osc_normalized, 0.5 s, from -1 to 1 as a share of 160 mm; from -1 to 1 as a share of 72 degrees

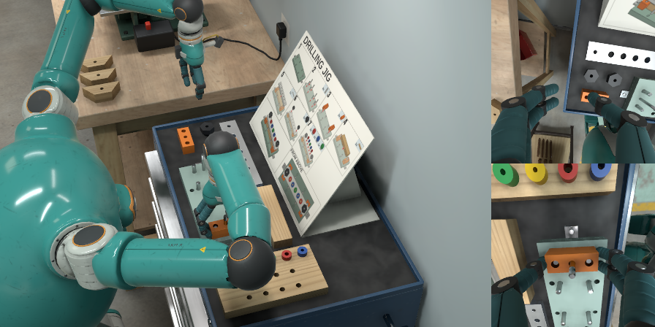R 364 -135 46, 1 2 -100, -100 9 0, 68, tips 0 -45 145, 12 41 146, -12 41 146. L 434 269 127, 1 0 -100, 0 -100 0, 43, tips 0 31 145, 12 -29 147, -12 -29 147. Base. Camera 9 -1226 1313, 25 68 -69, 93 -36 -2

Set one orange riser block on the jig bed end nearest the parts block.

[0.000, 0.000, 0.000, 0.000, 0.000, 0.000, -0.36, 0.000, -0.166, 0.013, 0.000, 0.157, 0.013, 0.000, 0.157, 0.013, 0.000, 0.000, 0.000, 0.000, 0.000, 0.000, 0.31, 0.000, 0.000, 0.000, 0.000, 0.000, 0.000, 0.000, 0.000, 0.000, 0.000, 0.000, 0.000]
